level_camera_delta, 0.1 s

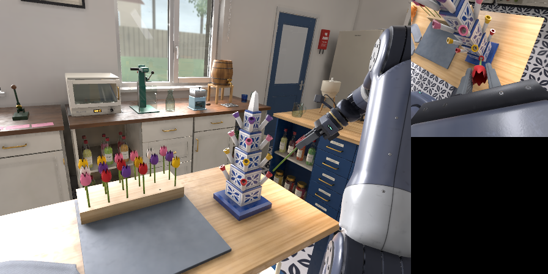R 336 280 764, -64 74 19, 36 8 93, 29. Base. Camera 553, 2 34 94, 100 -5 0

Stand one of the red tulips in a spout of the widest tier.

R499502500500500500499 B500500500
